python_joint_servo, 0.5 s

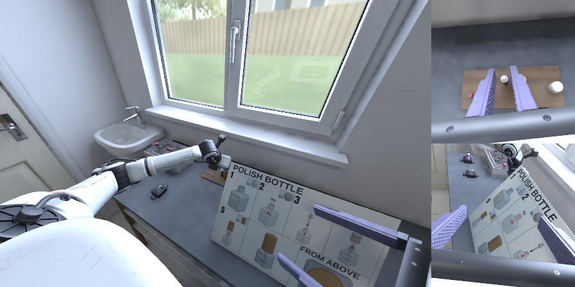R joints 17 22 -15 141 -114 83 -24, 364 -1 275, 29 85 -44, 96 -24 16, 128. L joints 39 51 -44 96 -145 69 48, 603 370 76, 57 13 -81, 23 -97 0, 26. Torso joints 361. Base. Camera 140 55 590, 66 51 -55, 61 -79 0
right.servo_j([0.302, 0.379, -0.262, 2.454, -1.986, 1.441, -0.415])
right.gripper.move(0.128)
left.servo_j([0.674, 0.895, -0.773, 1.669, -2.530, 1.198, 0.843])
left.gripper.move(0.026)
torso.move(0.361)
base.move(0.000, 0.000, 0.000)

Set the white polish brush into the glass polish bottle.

left.gripper.move(0.000)
